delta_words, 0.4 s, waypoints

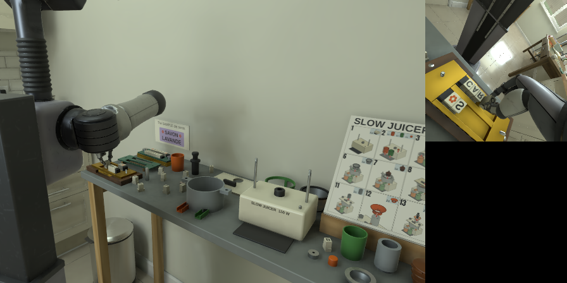R -429 430 1161, 11 98 13, -62 18 -76, 6, tips 13 26 105, 14 51 106, 5 38 53, -8 36 47. Base. Camera 1331, 1 28 96, 100 -2 0

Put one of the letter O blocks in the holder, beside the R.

R right 3 down 3 near 1 tipaway 1 tipleft 1 close 6t502514496i502486495m500500500r500500500 B500500500
